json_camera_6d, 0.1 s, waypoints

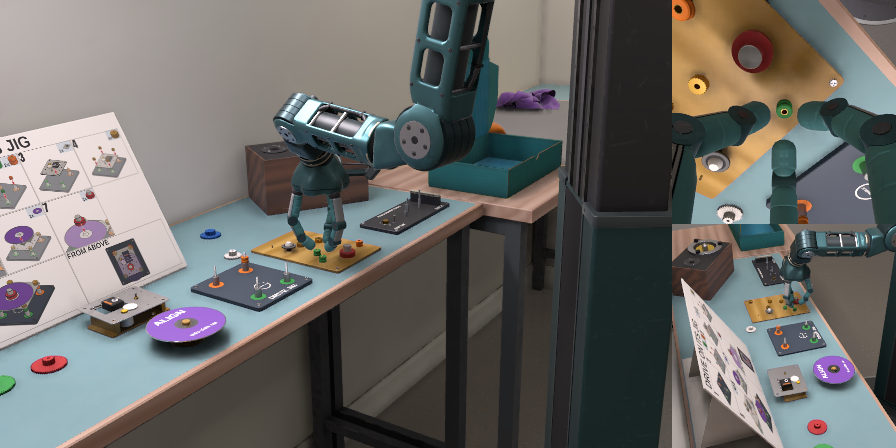R -24 29 1448, 3 94 33, -41 31 -86, 24, tips 0 -20 153, 17 10 152, -18 10 153. Base. Camera 543, -3 -95 -32
{"arm": {"position": [-0.024, 0.029, 1.448], "rotation": [0.914, 0.109, -0.392, -0.406, 0.311, -0.859], "gripper": 0.024, "thumb": [0.000, -0.020, 0.153], "index": [0.017, 0.010, 0.152], "middle": [-0.018, 0.010, 0.153]}, "base": [0.000, 0.000, 0.000]}

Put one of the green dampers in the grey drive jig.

{"arm": {"position": [-0.022, 0.051, 1.454], "rotation": [0.914, 0.108, -0.392, -0.406, 0.311, -0.859], "gripper": 0.023, "thumb": [0.000, -0.020, 0.153], "index": [0.017, 0.010, 0.152], "middle": [-0.019, 0.011, 0.153]}, "base": [0.000, 0.000, -0.001]}
